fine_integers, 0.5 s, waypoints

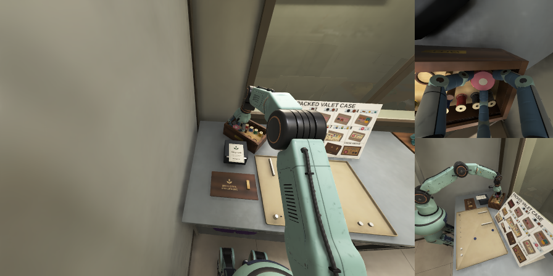R 683 93 71, 15 16 -97, 88 42 21, 39, tips 0 -29 146, 23 13 147, -24 13 146. Base. Camera 51 217 665, 66 6 -75, 9 -100 0
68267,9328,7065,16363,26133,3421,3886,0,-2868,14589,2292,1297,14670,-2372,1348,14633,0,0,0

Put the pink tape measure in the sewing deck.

68289,9326,7019,16357,26129,3433,4839,0,-3345,14594,2716,1516,14678,-2716,1586,14650,6,2,0
